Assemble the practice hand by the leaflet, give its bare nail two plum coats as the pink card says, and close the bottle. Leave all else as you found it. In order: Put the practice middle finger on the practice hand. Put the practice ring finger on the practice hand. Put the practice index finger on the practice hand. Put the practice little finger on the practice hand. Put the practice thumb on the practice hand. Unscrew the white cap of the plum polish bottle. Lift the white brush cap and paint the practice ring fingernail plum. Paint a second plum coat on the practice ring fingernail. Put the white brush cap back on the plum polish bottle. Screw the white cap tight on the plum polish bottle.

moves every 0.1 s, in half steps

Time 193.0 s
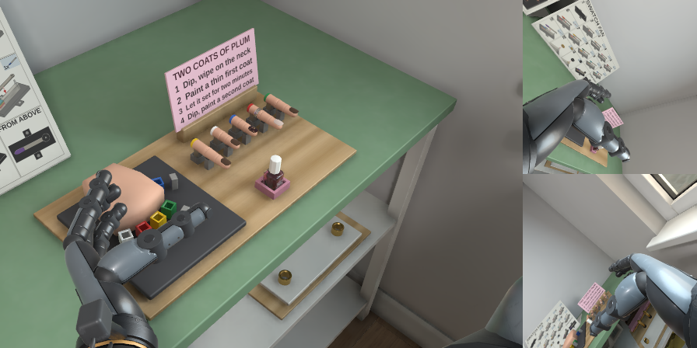C543 R624627409400501507507494600096t517487622i529606624m506607625r482607621e666613296 L484609355547485587583473451096t517513622i529394624m506393625r482393621e522628225

hold
B501500504
B504500516
B508500532
R495500503 B512501547
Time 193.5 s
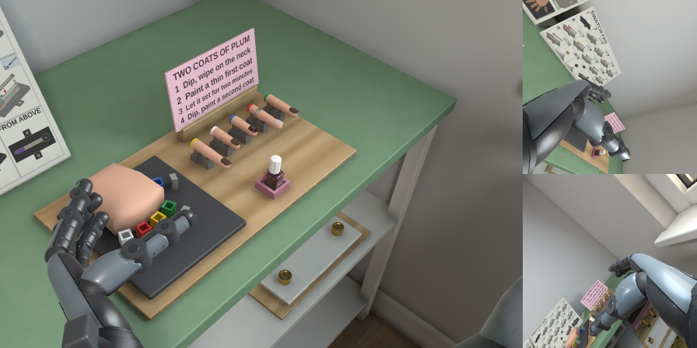C543 R615627413400501501501493600096t517487622i529606624m506607625r482607621e664613301 L478609351541485590586473456096t517513622i529394624m506393625r482393621e523628224

L496502501 B515501557
L496502499 B518501564
R498500500 L498500498 B519501569
B519501571
B518501568
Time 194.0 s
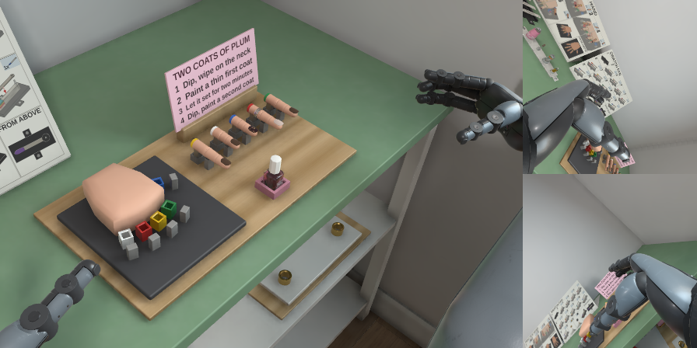C543 R575627427403501476476494597096t517487622i529606624m506607625r482607621e652613329 L458609331517485597594473479096t517513622i529394624m506393625r482393621e534628220

B517501562
B514501553
B511501540
B507500525
R504500499 L502498500 B503500510
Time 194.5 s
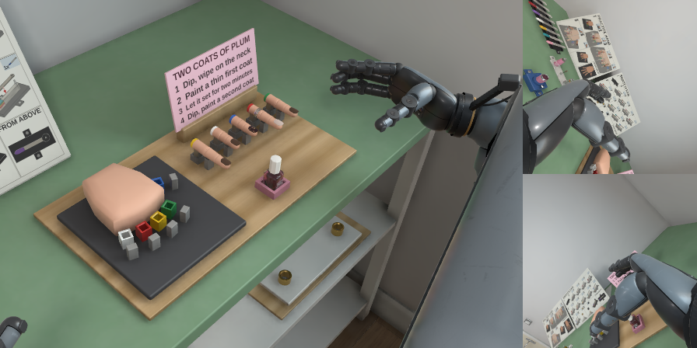C543 R549627429408501461461494592096t517487622i529606624m506607625r482607621e638613347 L449609317502485599596473494096t517513622i529394623m506393625r482393621e543628218

R506500499 L504498503
hold
L500500500
hold
hold
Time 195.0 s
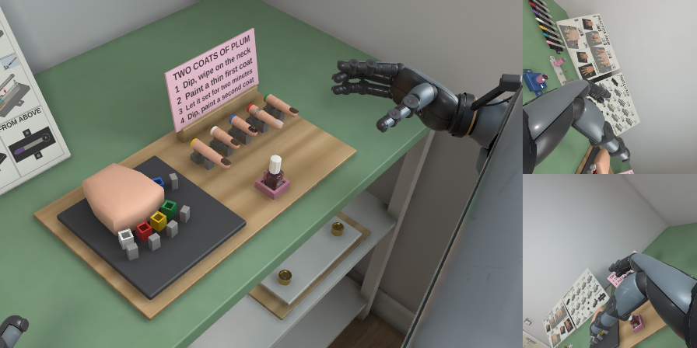C543 R549627429408501461461494592096t517487622i529606624m506607625r482607621e638613347 L449609317502485599596473494096t517513622i529394623m506393625r482393621e542628218

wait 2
Rm500499500
Rm500488501r501494501
Rm500457489r503467498
Ri500499500m500442465r505439475
Rm500457456r504446454
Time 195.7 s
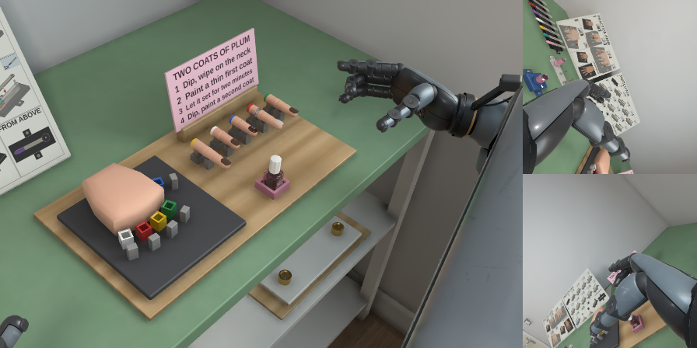C543 R549627429408501461461494592080t517487622i529605624m506563612r485569617e638613347 L449609317502485599596473494096t517513622i529394623m506393625r482393621e542628219

Rm500481467r502471452
Rr500493474
Rm500498493
Rm500500495r500500495
R498500500502498500500t500505501i499490501m500500497
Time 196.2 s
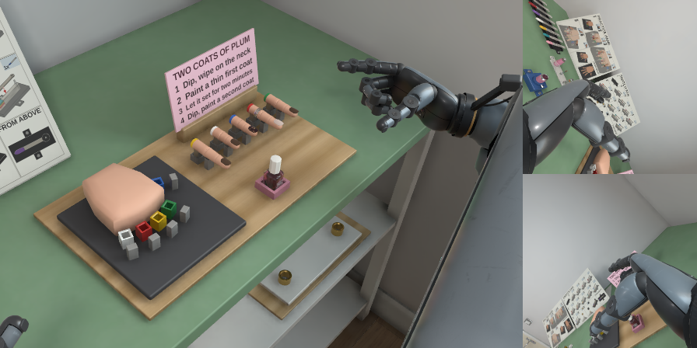C543 R549627429408501461461494592071t517487622i529605624m506544576r487540570e638613347 L449609317502485599596473494096t517513622i529394623m506393625r482393621e542628219

R492500497508492503500t500510502i498485502
R487500492513484506500t500511501i499485501
R482500489517478507500t500512500i499487500
R478500488521474508500t500512500i499489500
R478500488523472510500t500513500i499489500
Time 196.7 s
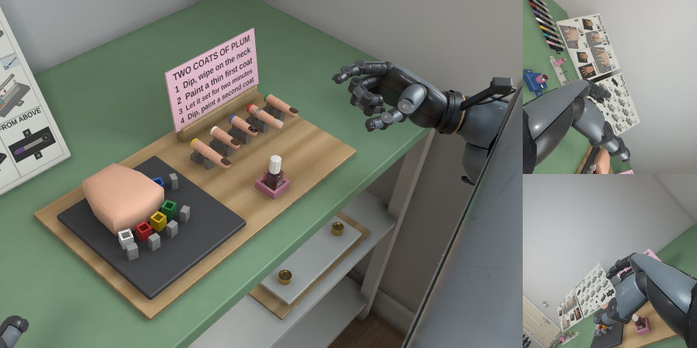C543 R545627426415502447447479583043t517504623i527583625m506544575r487540567e635616355 L449609317502485599596473494096t517513622i529394623m506393625r482393621e542628218

R478500488523472510500t500514500i499488500
R478500486523474510500t500511500i499488500
R480500487523474510500t500509500i500494500
R480500487523472510500t500507500i500495500
R480500487523472510500t500508500
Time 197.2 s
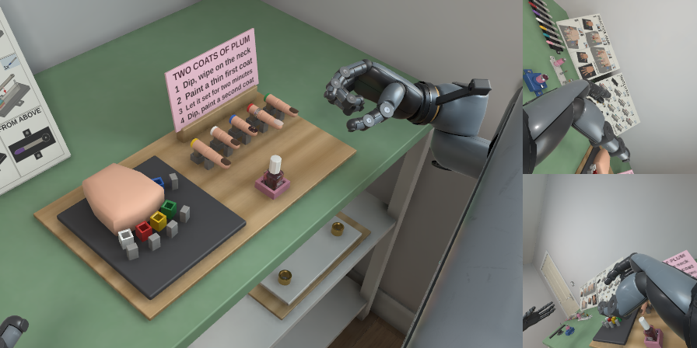C543 R540627422432509428432458560020t517520624i526569625m506544575r487540567e630620368 L449609317502485599596473494096t517513622i529394623m506393625r482393621e542628218

R482500489523474510500t500506499i499489498m500500499r500500499
R482500487525472510500t500499500i500499500m500500499r500501500
R480502487525472510500t500502500i500499500r500500501
R482500489523474510500i501504501m500500501r500500501e466508543
R482500489523474510500t500502500m500500501
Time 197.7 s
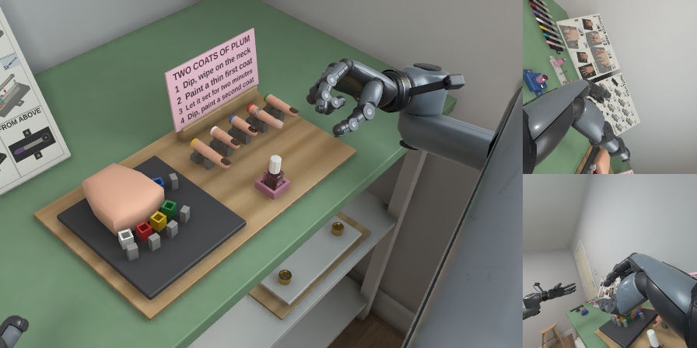C543 R536628418451520416425441530013t517525623i525565625m506544575r487540567e622622381 L449609317502485599596473494096t517513622i529394623m506393625r482393621e542628218

R484500489523472510500i500502500
R484500489523472510500
R484498489523472510500
R484500489523472510500
R486500489520472511500
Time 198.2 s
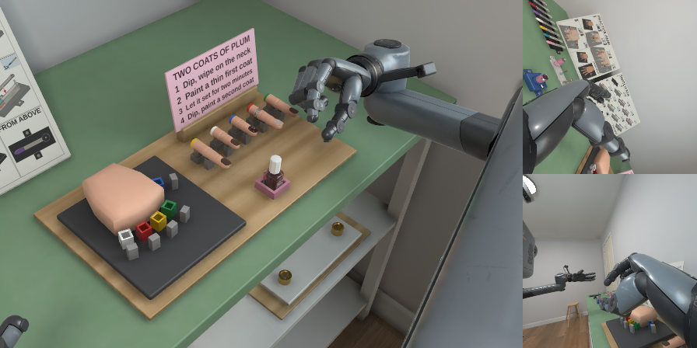C543 R532628415471535411428431496013t517526623i525567625m506544575r487540567e613621392 L449609317502485599596473494096t517513622i529394623m506393625r482393621e542628219

R485500491520472511500
R485498491523472510500
R487498492523472510500
R487500492523474510500e473480538
R485502491522474512500e480466545
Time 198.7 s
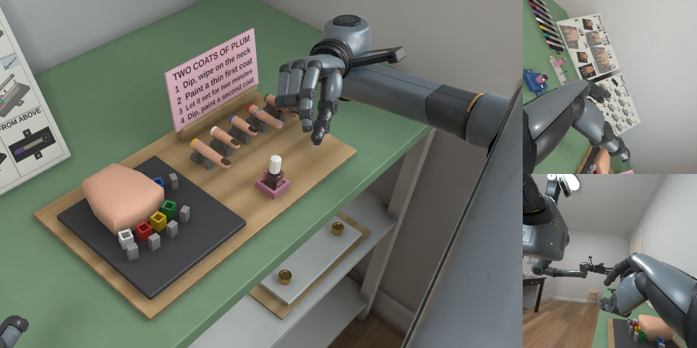C543 R529629413489550414439428466013t517526623i525567625m506544575r487540567e604618402 L449609317502485599596473494096t517513622i529394623m506393625r482393621e542628219

R481502493522474512500e480456549
R476506496524476512500e476458547
R474508498526478512500e471466538
R472508497526478512500e470468534
R474508498526478512500e470468532
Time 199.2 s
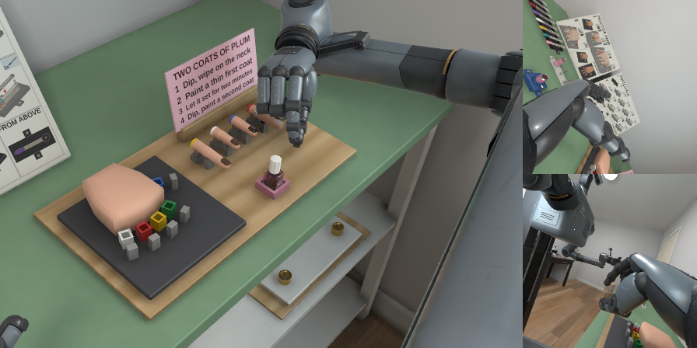C543 R522632411502570428461434435013t517526623i525567625m506544575r487540567e597607414 L449609317502485599596473494096t517513622i529394623m506393625r482393621e542628219

R476510498526478514500e471468528
R476510498526478516500e470476521
R476510498524478514500e470476519
R478508498522476514500e472474520
R480508499522476516500e475478516
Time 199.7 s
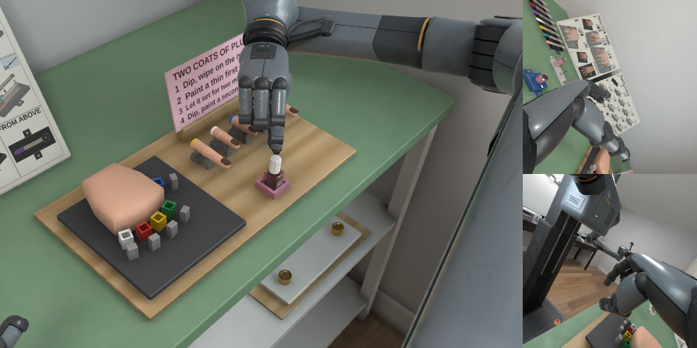C543 R516635412505585447486448415013t517526623i525567625m506544575r487540567e589600420 L449609317502485599596473494096t517513622i529394623m506393625r482393621e542628219

R482508499522474516500e475474516
R482508499520474515500e475476514
R484506499520474515500e476478512
R486506502520472513500e478474513
R486506502518472513500e478476511
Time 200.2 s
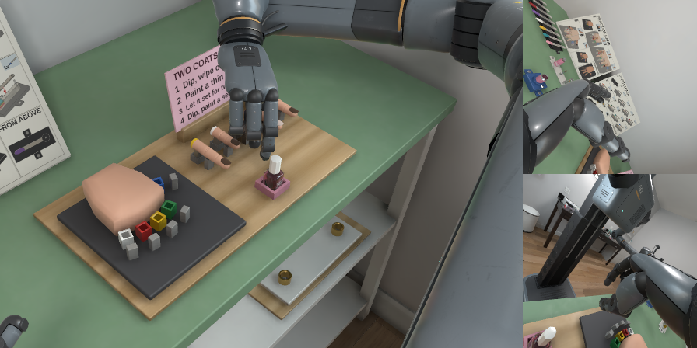C543 R511638412503594466516466407013t517526623i525567625m506544575r487540567e582594424 L449609317502485599596473494096t517513622i529394623m506393625r482393621e542628219

R486506500518472513500e478476511
R488506502518470513500e480474509
R489506502516470513500e476478508
R489504502514468512500e481476507
R489504502514468511500e481476507
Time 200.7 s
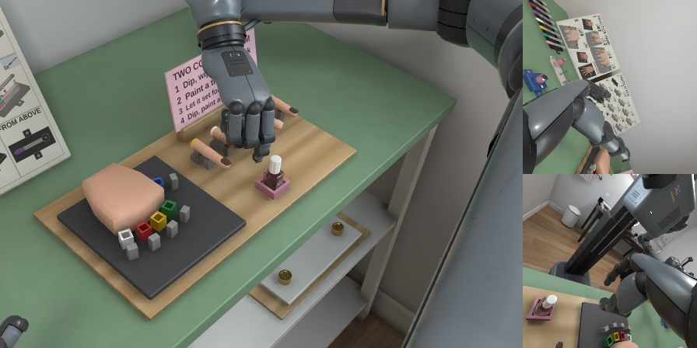C543 R507639413499598482546484413013t517526623i525567625m506544575r487540567e576587427 L449609317502485599596473494096t517513622i529394623m506393625r482393621e542628219

R491504505515470509500
R491504505515468509500e479480505
R493502505513466508500e481474505
R495502505513468506500
R495504505513468506500
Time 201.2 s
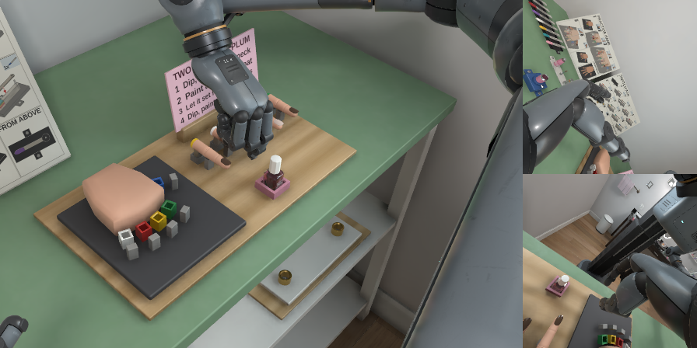C543 R505641415495600494571500430013t517526623i525567625m506544575r487540567e571582428 L449609317502485599596473494096t517513622i529394623m506393625r482393621e542628219

R495504507513466506500e483476503
R497502508513466504500e485472504
R497502508514466502500e481472503
R497502508514466500500e484476501
R498502510514466500500e488484500
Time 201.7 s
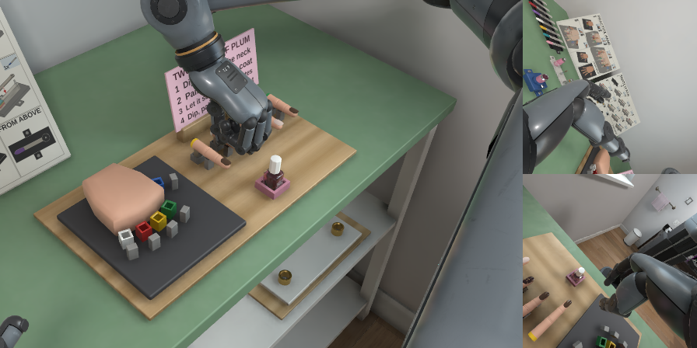C543 R504642418492600505590510457013t517526623i525567625m506544575r487540567e566575429 L449609317502485599596473494096t517513622i529394623m506393625r482393621e542628218

R500504512514466498500e488488500
R502504512515468496500e488482500
R502502512515468496500e488474500 Le498500500
R500502514516468499500
R496506513516468499500
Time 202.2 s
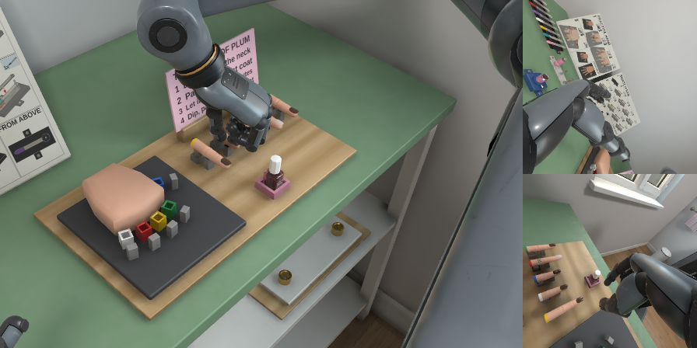C543 R504643422490598517599512490013t517526623i525567625m506544575r487540567e563570429 L449609317502485599596473494096t517513622i529394623m506393625r482393621e542628219

R491512515516468501500
R487516516515468505500
R487518516515468505500
R487518516515466505500
R485520516515466507500
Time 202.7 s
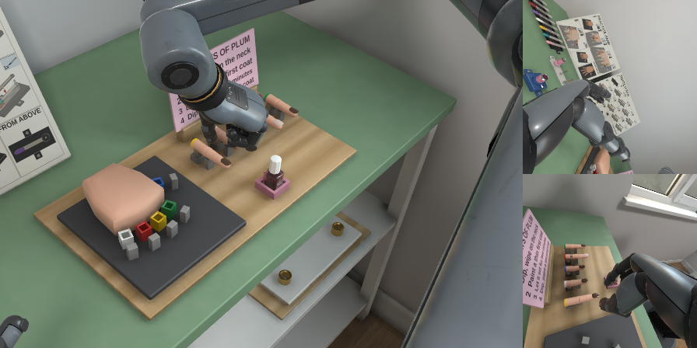C543 R500647427481594527596513523013t517526623i525567625m506544575r487540567e562570428 L449609317502485599596473494096t517513622i529394623m506393625r482393621e542628218

R485520516513470506500
R488516514512474504500
R492512511510480504500
R495508507508486503500
R497504504504492501500
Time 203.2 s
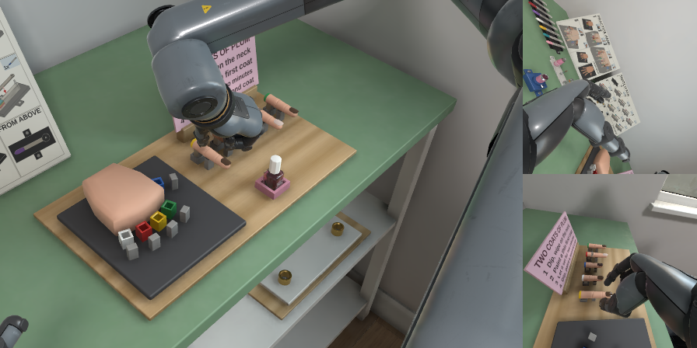C543 R497651430470590531588514545013t517526623i525567625m506544575r487540567e562570428 L449609317502485599596473494096t517513622i529394623m506393625r482393621e542628218

hold
hold
R500500500
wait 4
R497508508
R493516517500500502500
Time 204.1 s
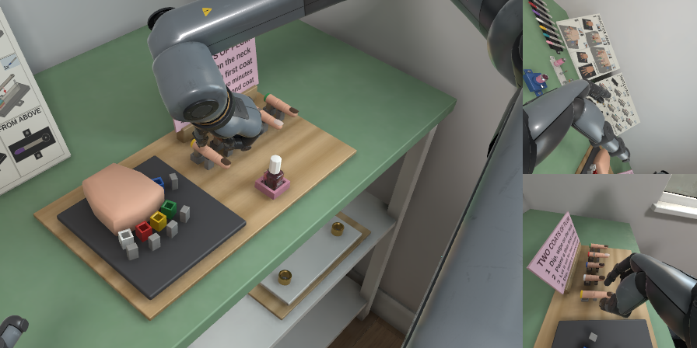C543 R496652431470590531588513546013t517526623i525567625m506544575r487540567e562570428 L449609317502485599596473494096t517513622i529394623m506393625r482393621e542628218

R490522523502500502500
R488526524502498502500
R488526524
R488526522
R493526515
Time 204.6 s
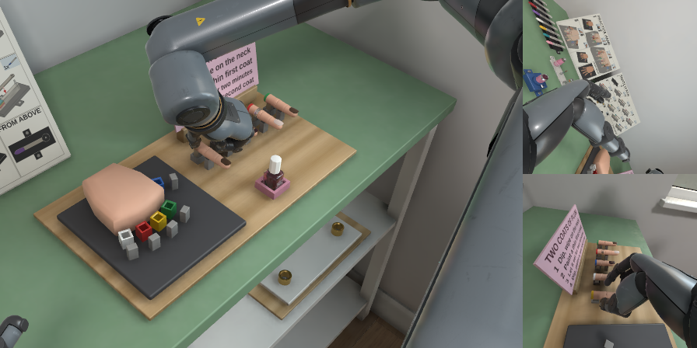C543 R493659437469590531587514547013t517526623i525567625m506544575r487540567e560573428 L449609317502485599596473494096t517513622i529394623m506393625r482393621e542628218

R497526508
R500524502
R500520500502500502500
R500512500
hold
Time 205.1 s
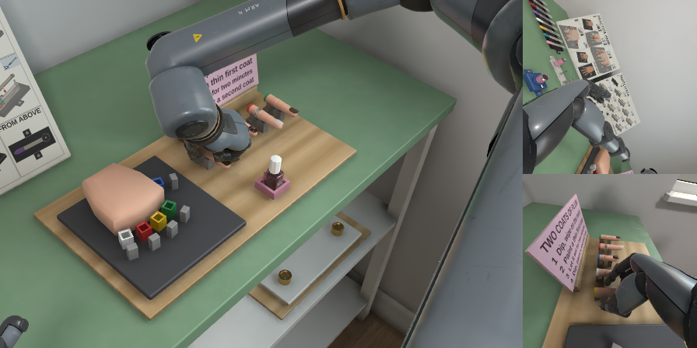C543 R493664439468589532587515547013t517526623i525567625m506544575r487540567e558576427 L449609317502485599596473494096t517513622i529394623m506393625r482393621e542628218

hold
hold
Rt500505500i500495500
hold
Ri500495500
Rt500504500i500495500
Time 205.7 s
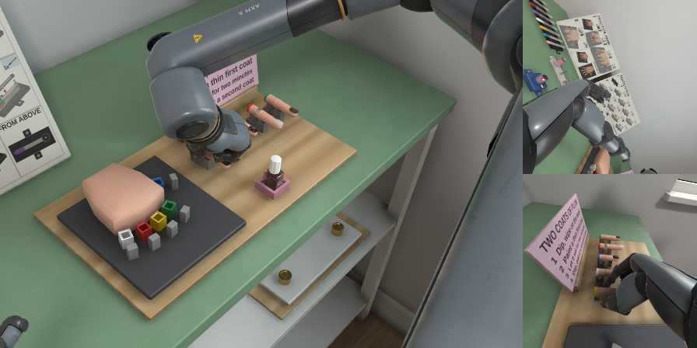C543 R493664438468589532587515547006t517530623i525562625m506544575r487540567e558576427 L449609317502485599596473494096t517513622i529394623m506393625r482393621e542628218

Rt500504500i500495500
Rt499500500i500498500
Rt500505498i499494497m500500499r500500499
Rt501511496i499489495m500500497r500500497
Rt502515495i499486494
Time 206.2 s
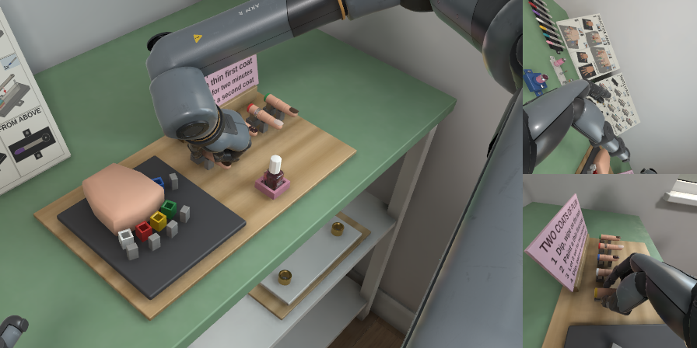C543 R493664439468589532587515547003t516532623i525558624m506544573r487540565e558576427 L449609317502485599596473494096t517513622i529394623m506393625r482393621e542628218

Rm500500497r500500497
Rt503514496m500500497r500500497
Rm500500497r500500497
Rt504513496m500500497r500500497
hold
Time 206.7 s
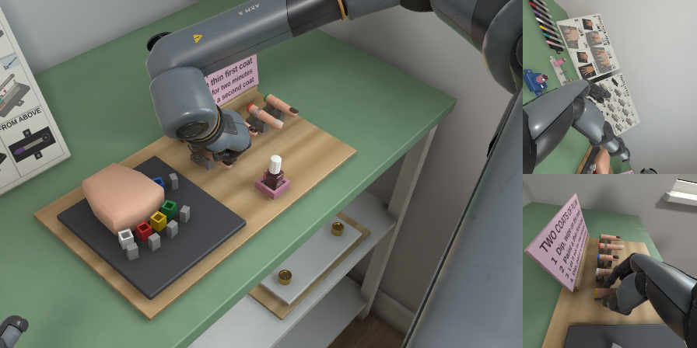C543 R493664438468589532587515547002t515532623i525558624m506544569r487540561e558576427 L449609317502485599596473494096t517513622i529394623m506393625r482393621e542628218

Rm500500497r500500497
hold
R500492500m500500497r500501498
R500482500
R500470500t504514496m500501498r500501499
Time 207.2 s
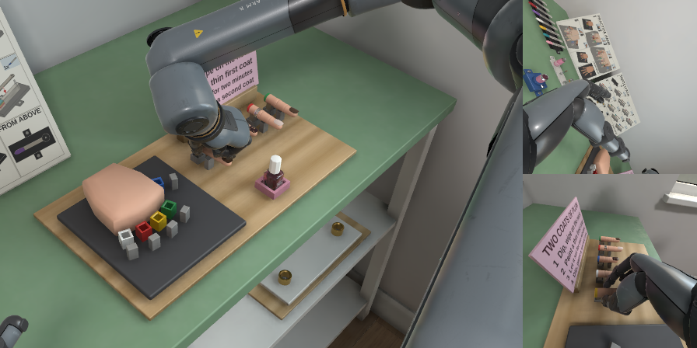C543 R493662438468589532587515547002t516532623i525558624m506544565r487541558e559575427 L449609317502485599596473494096t517513622i529394623m506393625r482393621e542628218

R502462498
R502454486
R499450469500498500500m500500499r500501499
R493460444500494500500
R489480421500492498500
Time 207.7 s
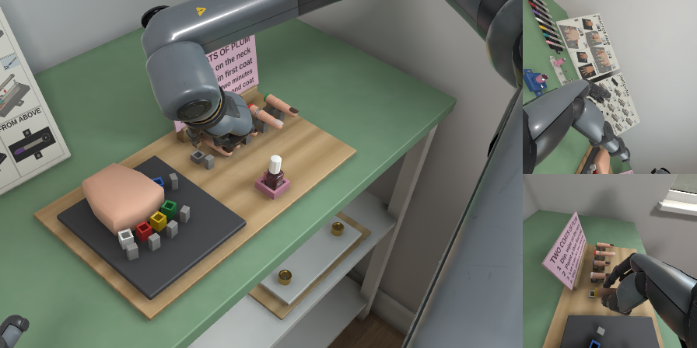C543 R492651429467589531585515550003t516532623i525558624m506545563r486543557e560570428 L449609317502485599596473494096t517513622i529394623m506393625r482393621e542628219

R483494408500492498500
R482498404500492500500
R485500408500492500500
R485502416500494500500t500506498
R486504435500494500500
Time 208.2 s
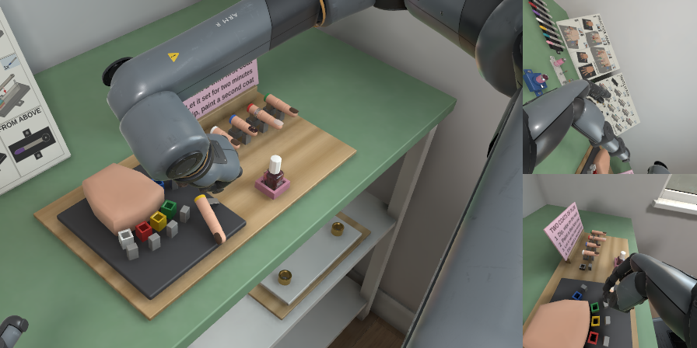C543 R488650406465589529582514555000t518540621i524551621m506545563r486543556e548575424 L449609317502485599596473494096t517513622i529394623m506393625r482393621e542628218

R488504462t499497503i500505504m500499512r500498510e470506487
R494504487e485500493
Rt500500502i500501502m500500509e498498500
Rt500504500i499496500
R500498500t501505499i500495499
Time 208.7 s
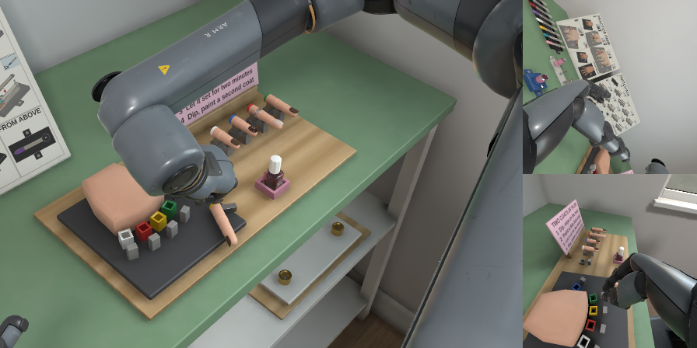C543 R487651401465589528581514557000t517540624i524553625m506544575r487541566e544576423 L449609317502485599596473494096t517513622i529394623m506393625r482393621e542628218

R500500500t501508497i499491496m500500498r500500499
R500500500498496498500t501500500i500500499
R502500502495488493500t500477504i502523504m500500499
R506498503490482486500t500459502i504543502m500500501r500500501
R508498503489476482500t500456498i504543499m500500502
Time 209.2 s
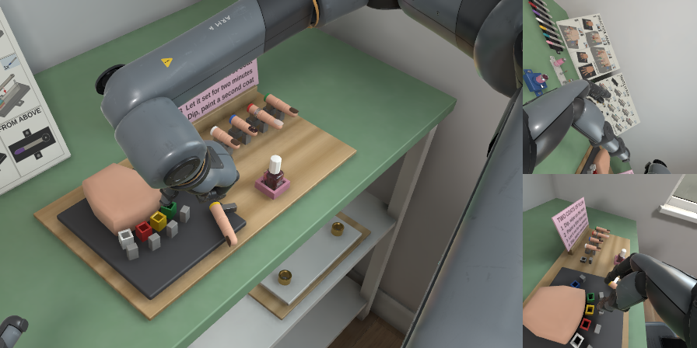C543 R487651402469593520576512564035t517512627i527583628m506544574r487541566e546575423 L449609317502485599596473494096t517513622i529394623m506393625r482393621e542628218

R508498503487474480500
R508500503487474480500
R507500505489474480500t500496499
R509500506489474480500
R510502504487472480500
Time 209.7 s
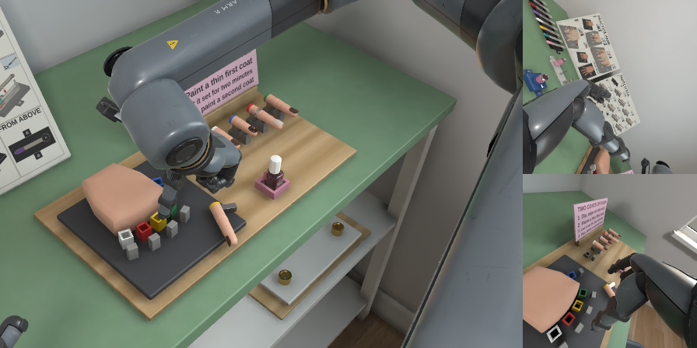C543 R490651402483598505561507579063t517492623i528600625m506544575r487541566e549571425 L449609317502485599596473494096t517513622i529394623m506393625r482393621e542628219

R508502503487472480500
R508500503491474480500
R508500501495474479500
R508502501496474477500
R508502501498474475500
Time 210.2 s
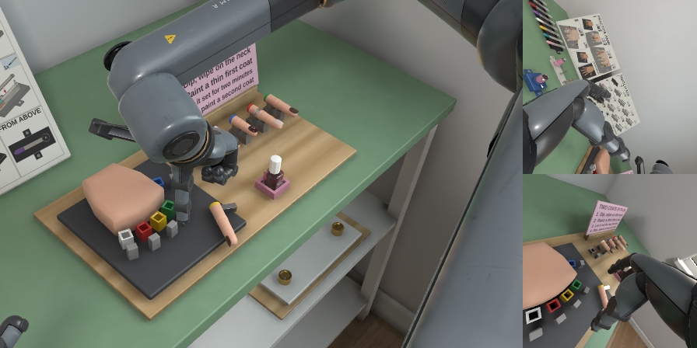C543 R493652402504600495540503592063t517492623i528600625m506544575r487541566e548569425 L449609317502485599596473494096t517513622i529394623m506393625r482393621e542628219

R508502501498474475500
R508502501498474477500
R508502499498474477500
R508502499498474477500
R508502501500474478500e481488493
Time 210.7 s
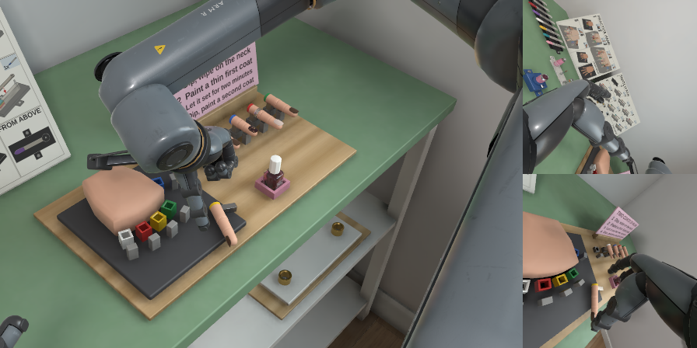C543 R496652402527596497515499599063t517492623i528600625m506544575r487541566e545568424 L449609317502485599596473494096t517513622i529394623m506393625r482393621e542628218

R508502499504474476500e468480485
R509502497508474477500e464478482
R508504499508474477500e461480479
R508506499508474477500e461478477
R508506499506474479500e462478475
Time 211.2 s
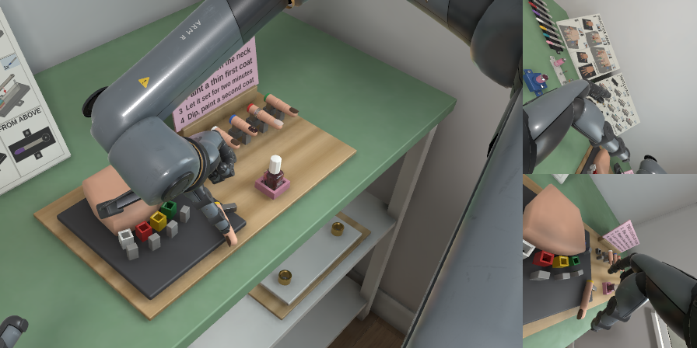C543 R499653403547587512489492599063t517492623i528600625m506544575r487541566e535563419 L449609317502485599596473494096t517513622i529394623m506393625r482393621e542628219

R509508497506474479500e462480473
R507510497508474479500e459484469
R506514499507476481500e464492472
R504516499507482485500e477504482
R502512498504490490500
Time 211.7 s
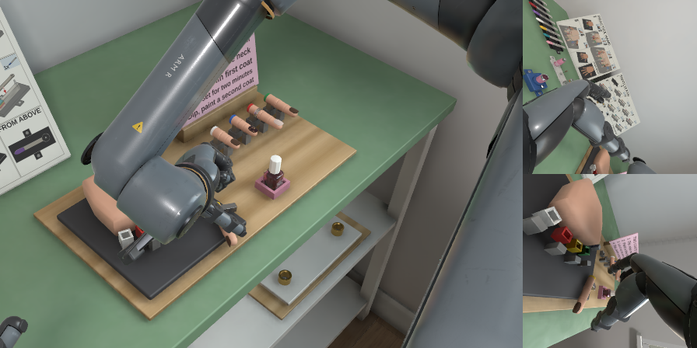C543 R501657403558576530464490593063t517492623i528600625m506544575r487541566e526560412 L449609317502485599596473494096t517513622i529394623m506393625r482393621e542628218

hold
R500502500
hold
hold
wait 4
R500510498
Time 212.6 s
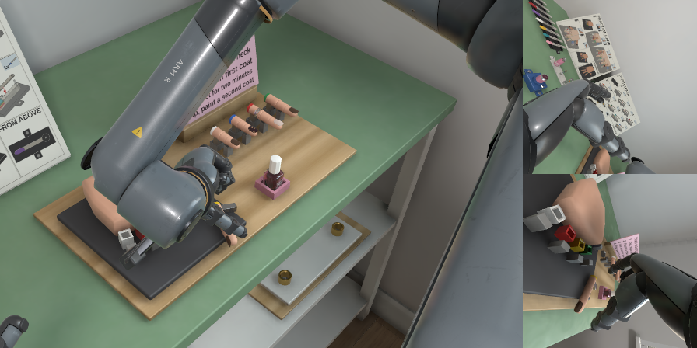C543 R501657403558575530464490593063t517492623i528600625m506544575r487541566e525561411 L449609317502485599596473494096t517513622i529394623m506393625r482393621e542628218

R501520496
R501528496500502500500
R501530496
R500526498
R500520498500500502500
